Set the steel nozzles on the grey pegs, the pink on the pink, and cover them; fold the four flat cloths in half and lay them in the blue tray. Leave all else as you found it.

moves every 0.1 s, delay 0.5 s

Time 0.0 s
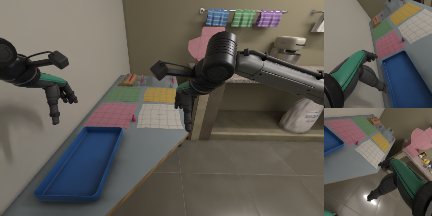C532 R515558333500600501486499599096t515488623i521606624m504606625r487607622l472604602e600531288 L422557337500600500514500401096t515512623i521394624m504394625r487393622l472396602e403573264 E492524

hold
E490504
E466514
E431528
E398542
E374551
E367554
E378550
E407539
E444524
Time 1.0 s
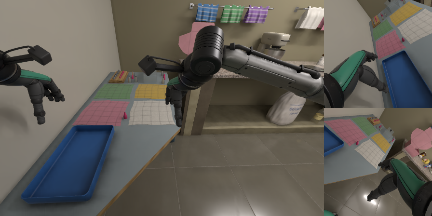C535 R499556335500600500471499596096t515488623i521606624m504606625r487607622l472604602e590530303 L407555325500600500529500404096t515512623i521394624m504394625r487393622l472396602e398572250 E484527

hold
hold
hold
hold
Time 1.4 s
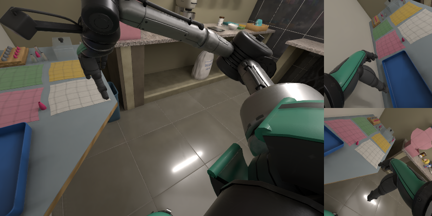C545 R445553323499600500428499569096t515488623i521606624m504606625r487607622l472604602e540527340 L370552269500600500572500431096t515512623i521394624m504394625r487393622l472396602e400568199 E454540

hold
hold
hold
B500498502
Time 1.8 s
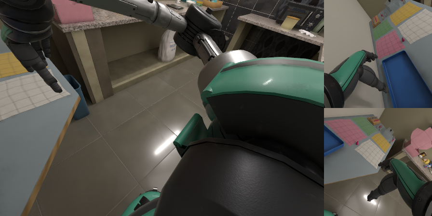C547 R433552315499600500419499558096t515488623i521606624m504606625r487607622l472604602e524526346 L366551251500600500581500442096t515512623i521394624m504394625r487393622l472396602e405568187 E446543

B500494504
B501489507
B501485510
B502481514
B502477516
B503474519
B503470522
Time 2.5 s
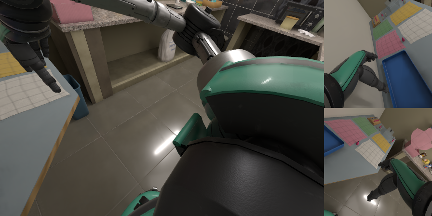C547 R433552315500600500419499558096t515488623i521606624m504606625r487607622l472604602e524526346 L366551251500600500581500442096t515512623i521394624m504394625r487393622l472396602e405568187 E446543

B503466525
B503461527
B504458529
B505455532
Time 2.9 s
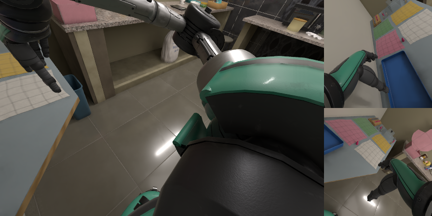C547 R433552315500600500419499558096t515488623i521606624m504606625r487607622l472604602e524526347 L366551251500600500581500442096t515512623i521394624m504394625r487393622l472396602e406568187 E446543

R500500501 L500500501 B505452535
B505448537
B506445539
B506442541
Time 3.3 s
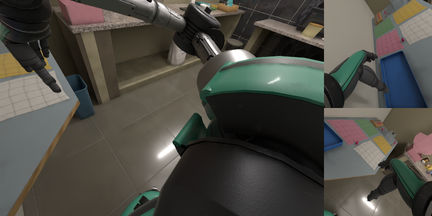C547 R433552315500600500419499558096t515488623i521606624m504606625r487607622l472604602e524526348 L366551251500600500581500442096t515512623i521394624m504394625r487393622l472396602e406568188 E446543

B506440543
B507437545
B508435546
B508432548
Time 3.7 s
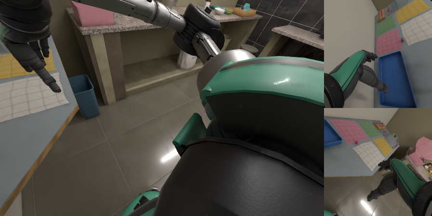C547 R433552315500600500419500558096t515488623i521606624m504606625r487607622l472604602e524526349 L366551251500600500581500442096t515512623i521394624m504394625r487393622l472396602e407568188 E446543

B508431549
B508429551
B508428552
B508426553
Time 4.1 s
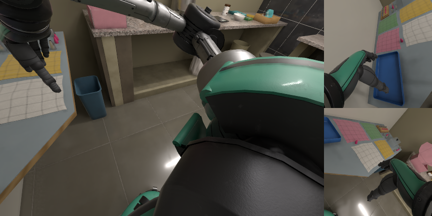C547 R433552315499600500419499558096t515488623i521606624m504606625r487607622l472604602e523526349 L365551251500600500581500442096t515512623i521394624m504394625r487393622l472396602e407568188 E446543

B509425553
B509424554
B510423555
B509422555
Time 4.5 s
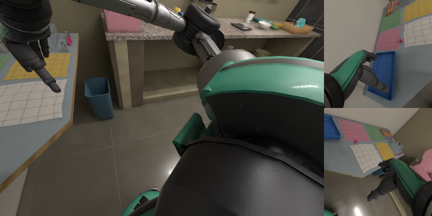C547 R433552315499600500419499558096t515488623i521606624m504606625r487607622l472604602e523526349 L365551251500600500581500442096t515512623i521394624m504394625r487393622l472396602e407568188 E446543

B509422555
B509423555
B510423555
B509423555
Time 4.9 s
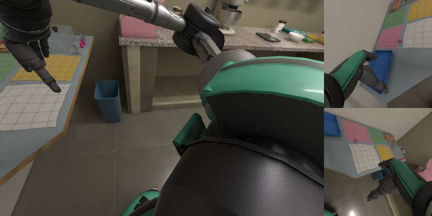C547 R433552315499600500419499558096t515488623i521606624m504606625r487607622l472604602e524526346 L365551251500600500581500442096t515512623i521394624m504394625r487393622l472396602e405568187 E446543

B509424554
B509425553
B509426553
B509427552
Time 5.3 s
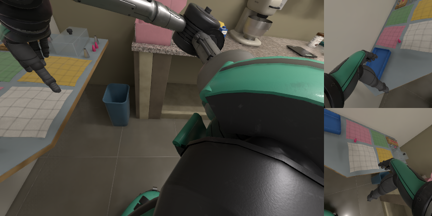C547 R433552315499600500419499558096t515488623i521606624m504606625r487607622l472604602e523526349 L365551251500600500581500442096t515512623i521394624m504394625r487393622l472396602e407568188 E446543

B508429551
B508431549
B508433548
B508434547
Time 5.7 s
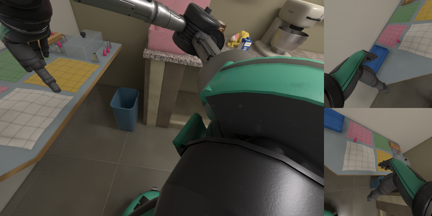C547 R433552315499600500419499558096t515488623i521606624m504606625r487607622l472604602e523526346 L365551251500600500581500442096t515512623i521394624m504394625r487393622l472396602e404568187 E446543

B507436545
B506439543
B506443541
B506445540
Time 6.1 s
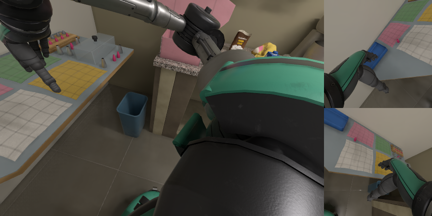C547 R433552315499600500419499558096t515488623i521606624m504606625r487607622l472604602e524526346 L365551251500600500581500442096t515512623i521394624m504394625r487393622l472396602e405568186 E446543

B506448537
B505451535
B504455532
B504458530
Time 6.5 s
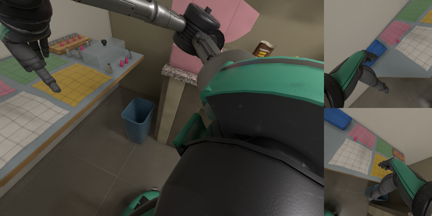C547 R433552315499600500419499558096t515488623i521606624m504606625r487607622l472604602e524526345 L365551251500600500581500442096t515512623i521394624m504394625r487393622l472396602e405568186 E446543

B504461527
B503465525
B503469522
B503473519
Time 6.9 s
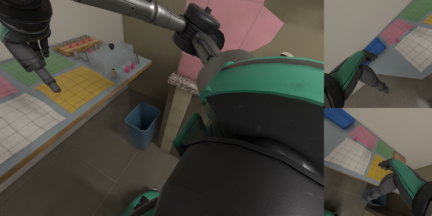C547 R433552315499600500419500558096t515488623i521606624m504606625r487607622l472604602e524526347 L365551251500600500581500442096t515512623i521394624m504394625r487393622l472396602e406568187 E446543

B502477516
B501481514
B501485511
B501489508
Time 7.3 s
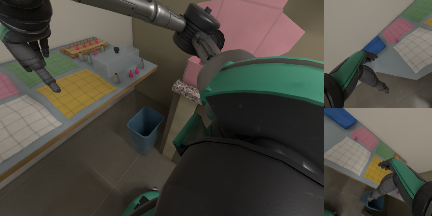C547 R433552315499600500419500558096t515488623i521606624m504606625r487607622l472604602e524526347 L365551251500600500581500442096t515512623i521394624m504394625r487393622l472396602e406567187 E446543

B500493505
hold
hold
hold
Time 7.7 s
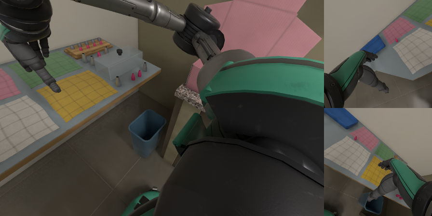C547 R433552315499600500419500558096t515488623i521606624m504606625r487607622l472604602e524526345 L365551251500600500581500442096t515512623i521394624m504394625r487393622l472396602e405568186 E446543

hold
hold
hold
E509498
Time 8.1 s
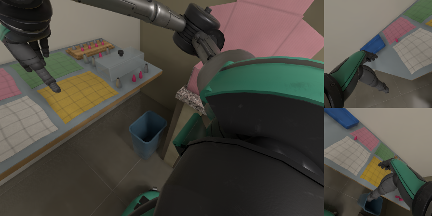C547 R433552315499600500419500558096t515488623i521606624m504606625r487607622l472604602e524526345 L365551251500600500581500442096t515512623i521394624m504394625r487393622l472396602e405567186 E446543

E534493
E569487
E603480
E626476
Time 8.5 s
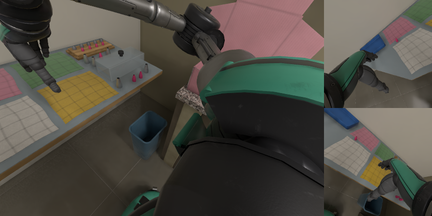C547 R433552315500600500419499558096t515488623i521606624m504606625r487607622l472604602e524526346 L365551251500600500581500442096t515512623i521394624m504394625r487393622l472396602e405568187 E446543

E631475
E619478
E590483
hold
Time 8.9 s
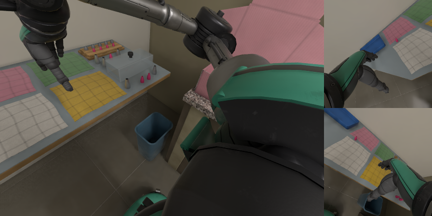C547 R442552321500600500425499566096t515488623i521606624m504606625r487607622l472604602e535526342 L368551264500600500575500434096t515512623i521394624m504394625r487393622l472396602e401568196 E451542

hold
hold
hold
hold
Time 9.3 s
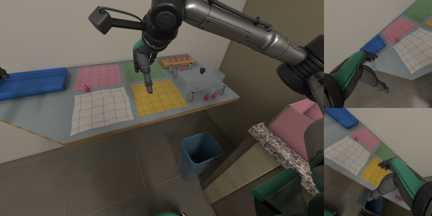C544 R499553336500600500472499596096t515488623i521606624m504606625r487607622l472604602e590527304 L407552327500600500528500404096t515512623i521394624m504394625r487393622l472396602e398569252 E484536

hold
hold
R500498500 L500498500
R500493499e498503501 L500493499e501493499
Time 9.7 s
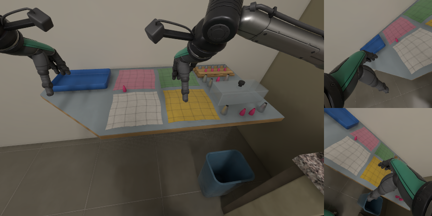C543 R513554335500600500484499599096t515488623i521606624m504606625r487607622l472604602e599527291 L420553338500600500516500401096t515512623i521394624m504394625r487393622l472396602e402569265 E491534

R500485499e496501500 L500485499e501485497
R500477498501500500500e495496499 L500476498501500500500e502477495
R500473498e494491498 L501472498e502473496
R500472499e493489498 L501471499e503472497
R500474500e494487498 L500474500e503473497
R500477500e495486497 L500477501e502475496
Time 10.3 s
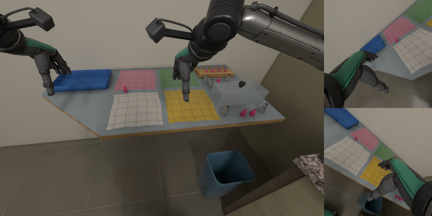C542 R513553335500600500484500599096t515488623i521606624m504606625r487607622l472604602e599529292 L420552338500600500516500401096t515512623i521394624m504394625r487393622l472396602e402570265 E491534

R500479500e496486497 L500479500e502476495
R500480500e496486497 L500480500e502477495
R500480500e496486497 L500480500e502477495
R500480500e496486497 L500480500e502477496
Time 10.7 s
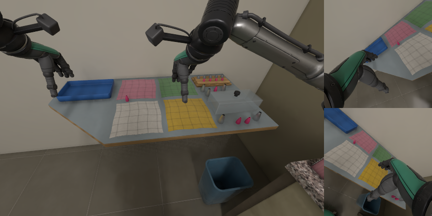C540 R513553340499600501485499599096t515488623i521606624m504606625r487607622l472604602e595537296 L420552342500600501516501401096t515512623i521394624m504394625r487393622l472396602e403570268 E491534

R500478501e495487497 L500479500e502476497
R500479501e494488498 L500479501e502477497
R499481500e494490498 L500481501e502478497
R500487500e495493497 L500487500e502482495
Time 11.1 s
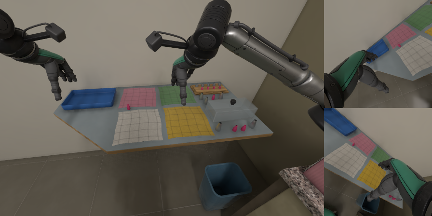C538 R512554343500600501484499599096t515488623i521606624m504606625r487607622l472604602e593541299 L419553346500600501516501401096t515512623i521394624m504394625r487393622l472396602e403568270 E491534

Re495500498 L500494500499500500500e502490495
hold
hold
R500499501
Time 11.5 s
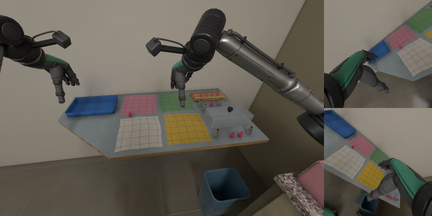C536 R512555346499600501485499599096t515488623i521606624m504606625r487607622l472604602e590546300 L419554349500600501516501401096t515512623i521394624m504394625r487393622l472396602e403569272 E491534

hold
hold
L500499499
Ri501500500r500495501
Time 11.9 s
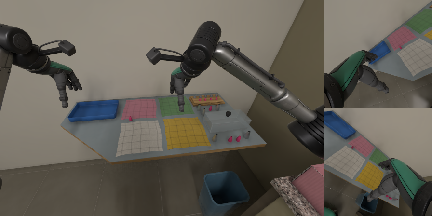C536 R511559348499600501485499599096t515488623i521606624m504606625r487607622l472604602e589550301 L418558350500600500516500401096t515512623i521394624m504394625r487393622l472396602e404570272 E491534

Rm501500500r500472499l501485506
Ri502500500m502500500r501440477l505454502
Rr502443452l507438477
Rr505469448l506455454
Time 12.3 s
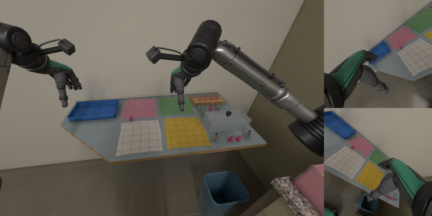C536 R511558348499600501485499599096t515488623i521606624m504606625r487607622l472604602e589550301 L418557350500600500516500401096t515512623i521394624m504394625r487393622l472396602e404570272 E491534

Rr502494470l504484459
Rr500499493l500499480
Rr500500498l501500497
Rr500500498l501500497
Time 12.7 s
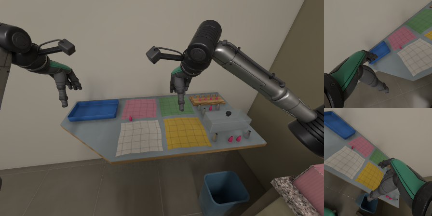C536 R511558348499600501485499599096t515488623i523605624m505606625r485556609l473569608e589550301 L418557350500600500516500401096t515512623i521394624m504394625r487393622l472396602e404570271 E491534

Rl501501498 B503499501
B508497502
B513496503
R501501503499499500500 B517495504
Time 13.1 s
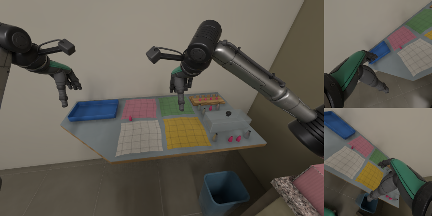C536 R511558348499600501485499599096t515488623i523606624m506606625r490540569l478538562e589550301 L418557350500600500516500401096t515512623i521394624m504394625r487393622l472396602e404570272 E491534

B522493506
B527491507
R500500501 B530491507
B533490508
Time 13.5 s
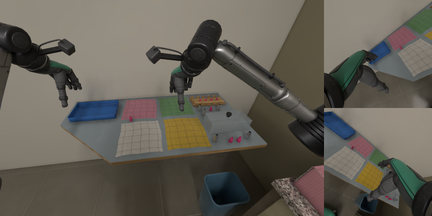C536 R511558348499600501485499599096t515488623i523606624m506606625r490540567l479539560e589550301 L418557350500600500516500401096t515512623i521394624m504394625r487393622l472396602e404570272 E491534

B536489509
B540487510
B542487510
B543487511
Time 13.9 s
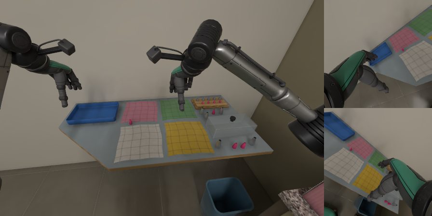C536 R511558348499600501484499599096t515488623i523606624m506606625r490540567l479539560e589550301 L418557350500600500516500401096t515512623i521394624m504394625r487393622l472396602e404570272 E491534

B543487511
B544486511
B544486511
B544487511
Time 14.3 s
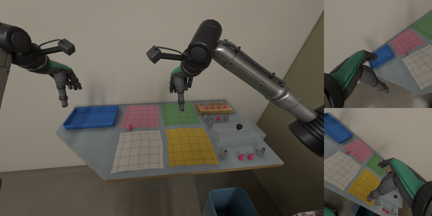C536 R511558348499600501484499599096t515488623i523606624m506606625r490540567l479539560e589550299 L418557350500600500516500401096t515512623i521394624m504394625r487393622l472396602e404570270 E491534

B542487510
B540487509
B538488509
B535489509
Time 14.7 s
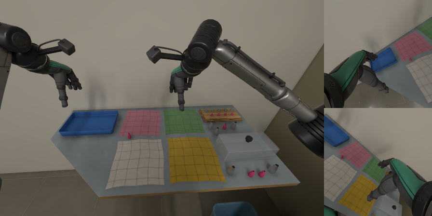C536 R511558348499600500484499599096t515488623i523606624m506606625r490540567l479539560e589550298 L418557350500600500516500401096t515512623i521394624m504394625r487393622l472396602e404570270 E491534

B532490508
B528491507
B524493506
B519494505
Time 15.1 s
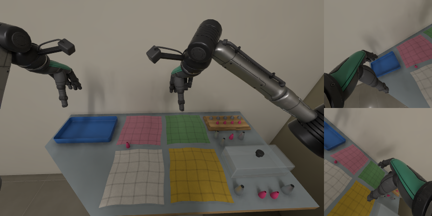C536 R511558348499600500484500599096t515488623i523606624m506606625r490540567l479539560e589550300 L418557350500600500516500401096t515512623i521394624m504394625r487393622l472396602e404570271 E491534

B515496504
B510497502
hold
hold
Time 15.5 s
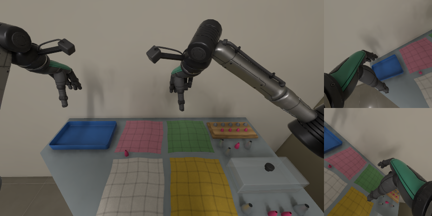C536 R511558347499600500484500599096t515488623i523606624m506606625r490540567l479539560e589550299 L418557350500600500516500401096t515512623i521394624m504394625r487393622l472396602e404570270 E491534

hold
hold
hold
hold
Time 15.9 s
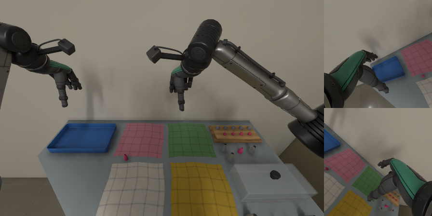C536 R511558347499600500484500599096t515488623i523606624m506606625r490540567l479539560e589550300 L418557350500600500516500401096t515512623i521394624m504394625r487393622l472396602e404570271 E491534

E496503
E476513
E446529
E416545
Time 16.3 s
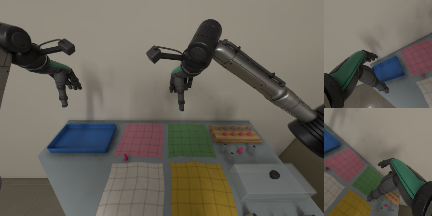C536 R511558348499600501484499599096t515488623i523606624m506606625r490540567l479539560e589550301 L418557350500600500516500401096t515512623i521394624m504394625r487393622l472396602e404570272 E491534

E403552
E413546
E442530
hold
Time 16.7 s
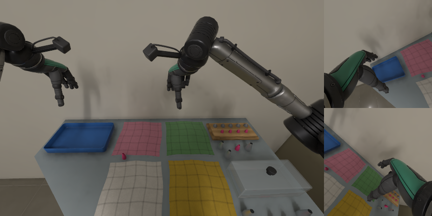C537 R507558348499600500480500598096t515488623i523606624m506606625r490540567l479539560e586549304 L414557347500600500520500402096t515512623i521394624m504394625r487393622l472396602e402570268 E489536

hold
hold
hold
hold
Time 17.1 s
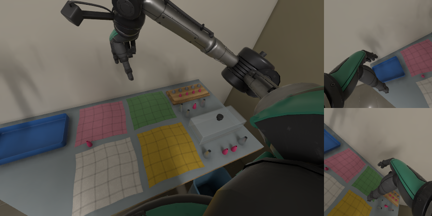C549 R461554345499600500444500583096t515488623i523606624m506606625r490540567l479539560e550545334 L375553308500600500556500417096t515512623i521394624m504394625r487393622l472396602e394566231 E467547

hold
R506503503500501500500t500503501i500494501m500497500
R512507507500502500500t500509501i500488501m500491500
R520512512500503500500t500512501i500486501m500488500
R525516514500503500500t500512500i501488500m500488500
R530519517500504500500t500511500i501489500m500488500
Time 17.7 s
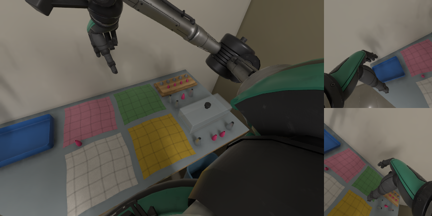C550 R456553343499600500441499581096t515488623i523606624m506606625r490540567l479539560e546545337 L372552303500600500559500419096t515512623i521394624m504394625r487393622l472396602e394565227 E464549

R532519518500505500500t500512500i500489500m500488500
R532520519500505500500t500514500i500489500m500488500
R532520519500505500500t500511500i500495500m501489500
R532520519500505500500t500503500i500496500m501495500
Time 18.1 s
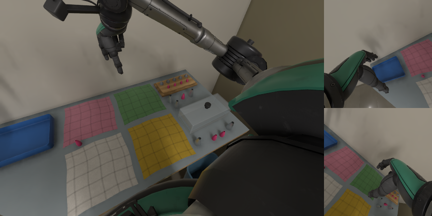C550 R463558348499600500444499583077t515500624i523590626m506594625r490540567l479539560e554547335 L372552303500600500559500419096t515512623i521394624m504394625r487393622l472396602e394565227 E464549

R532520519500505500500t500502500m500497500
R532520519500505500500t500503499i500496499m500498499r500500499l500500499
R533520519500505500500t501514498i499492499m500492498r500500497l500500498
R533520519500505500500t500501500i500499500m500499500r499500500l500500499
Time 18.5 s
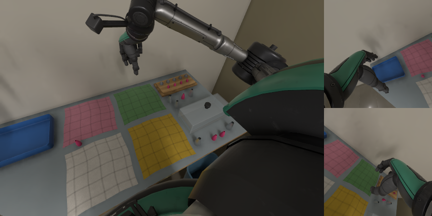C550 R474565354499600500449499586050t515514624i524578626m506580625r490540567l479539560e565548332 L372552303500600500559500419096t515512623i521394624m504394625r487393622l472396602e394565227 E464549

R532520519500505500500i500503501m500502501r500500501l500500501
R532520519500505499500
R532520519500505499500i500502500
R533520519500505500500
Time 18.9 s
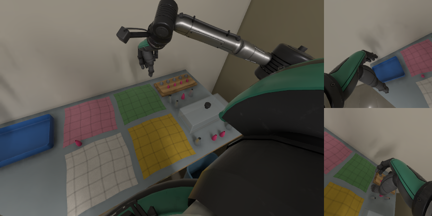C550 R486573362499600500455499589041t515519624i524574625m506575625r490540566l479539559e579546327 L372552303500600500559500419096t515512623i521394624m504394625r487393622l472396602e394565227 E464549

R533520519500505500500
R533519519500505500500
R532519519500505500500
R532520519501505500500
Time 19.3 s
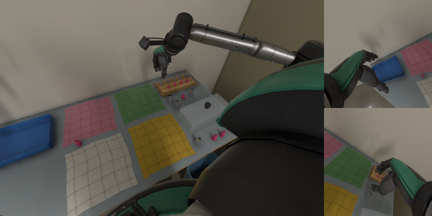C550 R501582371500600500462500592041t515519624i524575626m507575625r490540566l479539560e592539319 L372552303500600500559500419096t515512623i521394624m504394625r487393622l472396602e394565227 E464549

R532520519501505500500
R533520519500505500500
R533519519500505500500
R532520519500505500500
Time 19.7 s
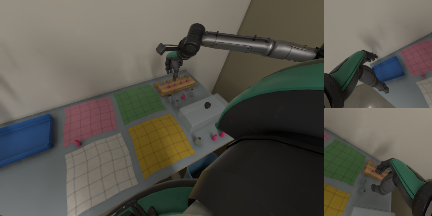C550 R514591379500600500468500595041t515519624i524575625m507575625r490540566l479539560e597533314 L372552303500600500559500419096t515512623i521394624m504394625r487393622l472396602e394565227 E464549

R532520519501505500500
R532520519501506500500
R532520518500506499500
R528522517500505499500
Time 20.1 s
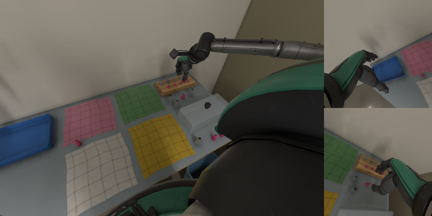C550 R525598386500600500474500596041t515519624i524575625m507575625r490540566l479539560e599531312 L372552303500600500559500419096t515512623i521394624m504394625r487393622l472396602e394565227 E464549

R523527514
R515531509501502500500
R508533504
R503529501
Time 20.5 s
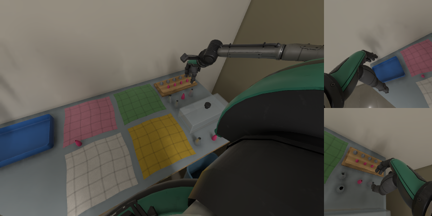C550 R540607395500600500482500598041t515519624i524575625m507575625r490540566l479539560e600530311 L372552303500600500559500419096t515512623i521394624m504394625r487393622l472396602e394565227 E464549

R501521500
R500511500
hold
hold
